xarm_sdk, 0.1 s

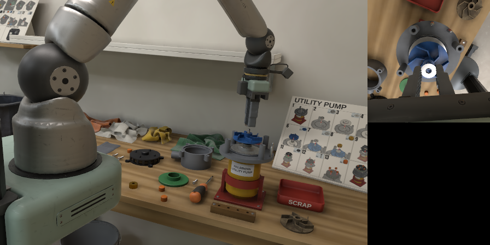R 525 -213 239, 0 0 -100, -80 -59 0, 24. Base. Camera -325 -480 448, 84 48 -25, 51 -86 7
arm.set_servo_cartesian([524.9, -213.4, 238.9, 179.8, 0.0, -53.6])
arm.set_gripper_position(185)
base.move(0.0, 0.0, 0.0)

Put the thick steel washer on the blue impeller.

arm.set_servo_cartesian([524.8, -212.4, 235.8, 179.8, 0.0, -53.6])
arm.set_gripper_position(0)
base.move(0.0, 0.1, 0.0)
